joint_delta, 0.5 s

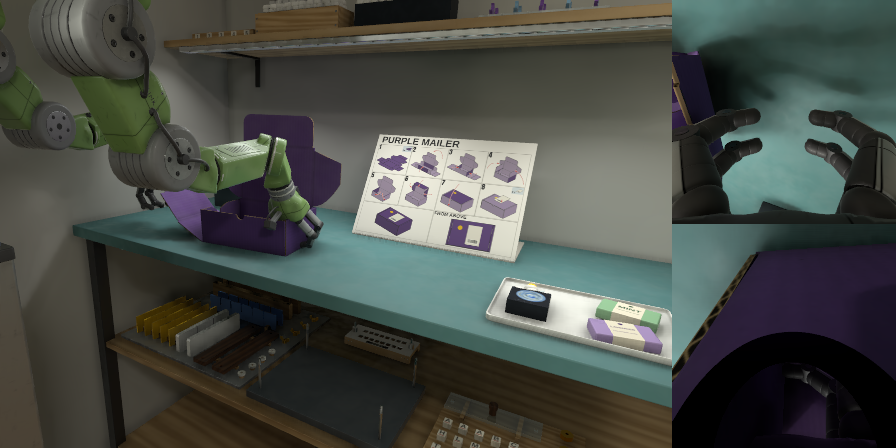R joints -6 -18 34 77 18 -77 -67, 532 -165 8, 47 -2 -88, -8 100 -6, 5, tips 17 -17 131, 18 4 126, -18 4 130, -18 -17 130. L joints 17 -12 46 66 63 -128 -51, 466 242 52, 3 -29 -96, -12 95 -29, 47, tips 18 32 130, 18 -31 130, -18 -31 131, -18 32 131. Torso joints 835. Base. Camera -308 -733 320, 84 47 -25, 50 -87 3

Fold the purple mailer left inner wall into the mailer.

R499497496502496514496495t501520487i500479485m500474477r500527481 L502510480455623548475501t500500500i500499500m500499500r500500500 B500500500
